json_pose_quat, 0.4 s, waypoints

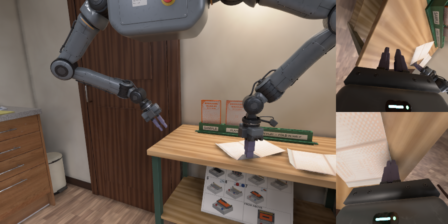R 96 -328 823, 1 1 -100, -90 -44 -1, 0. L 216 80 884, 16 -56 -82, 22 -78 58, 18. Base. Camera -692 -223 1164, 94 28 -21, 28 -96 -3
{"right": {"position": [0.096, -0.328, 0.823], "rotation": [0.007, -0.850, 0.527, 0.000], "gripper": 0.000}, "left": {"position": [0.216, 0.080, 0.884], "rotation": [0.300, 0.944, 0.132, 0.044], "gripper": 0.018}, "base": [0.000, 0.000, 0.000]}

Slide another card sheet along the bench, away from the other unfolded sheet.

{"right": {"position": [0.107, -0.187, 0.822], "rotation": [0.185, -0.799, 0.558, -0.129]}, "left": {"position": [0.217, 0.081, 0.885]}}
